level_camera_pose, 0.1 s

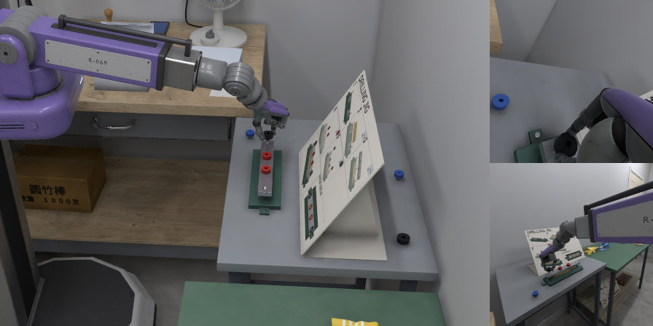R 73 923 1486, 0 100 0, 80 0 60, 6, tips 15 28 122, 16 65 123, 7 33 70, -8 29 64, -17 31 56. Base. Camera 1844, 1 57 82, 100 -1 0
R518731622500600500580500560006t500500500i500500500m500500500r500500500l500500500 B500500500

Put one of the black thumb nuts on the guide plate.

R518731622500600500568500574000t502520493i503481495r500500499
